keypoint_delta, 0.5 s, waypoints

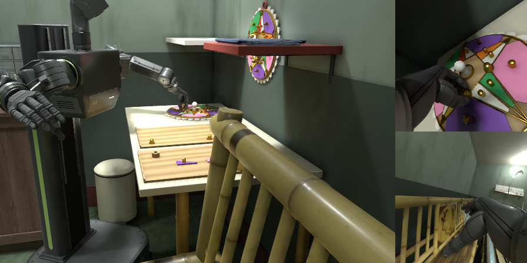R -262 178 609, 69 69 -20, 32 -54 -78, 81, tips 13 -10 103, 18 89 104, 3 90 105, -11 90 102, -24 88 86. L -79 397 1790, 1 100 0, -77 0 -64, 15, tips 12 -25 105, 21 -52 106, 5 -54 105, -8 -35 51, -18 -34 47. Base. Camera 437, 0 29 96, 100 -1 0

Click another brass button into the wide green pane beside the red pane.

R500500500500500500500500500i500500500m500500500r500500500 L513469452481500493519499507t501509499i499489499m500491500r500501504l501501503 B500500500
